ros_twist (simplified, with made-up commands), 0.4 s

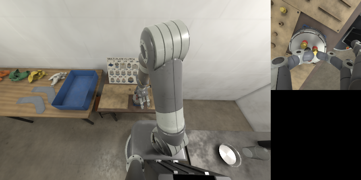R 418 119 112, 0 0 -100, -90 -43 0, 5, tips 0 -17 158, 30 100 173, 0 11 160, -30 100 174. Camera 10 159 874, 55 1 -84, 3 -100 0

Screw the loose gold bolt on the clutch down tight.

twist: {linear: {x: 0.000, y: -0.001, z: 0.008}, angular: {x: 0.00, y: 0.00, z: 0.72}}
gripper: {position: 0.011}
thumb: {thumb_x: 0.000, thumb_y: -0.018, thumb_z: 0.004}
index: {index_x: 0.000, index_y: 0.000, index_z: 0.000}
middle: {middle_x: 0.000, middle_y: 0.022, middle_z: 0.007}
ring: {ring_x: 0.000, ring_y: 0.000, ring_z: 0.000}
